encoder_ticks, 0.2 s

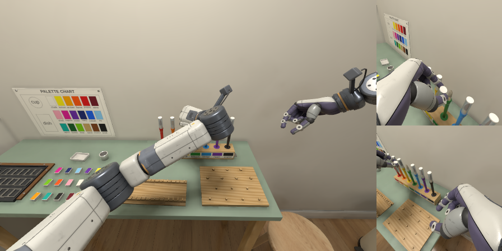R joints 72 60 -46 76 108 -83 11, 585 -334 262, -25 57 -79, 95 31 -8, 13, tips 15 27 125, 15 67 126, 6 43 74, -10 40 66, -21 39 59. L joints 68 0 -60 85 -7 -107 121, 680 -23 237, 71 -20 -68, -43 -88 -19, 6, tips 15 -31 124, 16 -60 126, 7 -44 67, -10 -41 60, -21 -40 55. Torso joints 626. Base. Camera 139 1 558, 84 1 -55, 1 -100 0
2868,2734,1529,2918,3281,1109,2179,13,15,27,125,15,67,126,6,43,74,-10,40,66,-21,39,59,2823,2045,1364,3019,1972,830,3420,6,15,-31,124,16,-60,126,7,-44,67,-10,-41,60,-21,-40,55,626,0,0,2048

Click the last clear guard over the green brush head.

2868,2734,1530,2917,3282,1109,2178,13,15,27,125,15,67,126,6,44,73,-10,40,66,-21,39,59,2856,2027,1348,2962,1980,835,3546,0,16,-37,123,16,-54,124,7,-44,67,-10,-42,60,-21,-40,54,625,0,0,2048
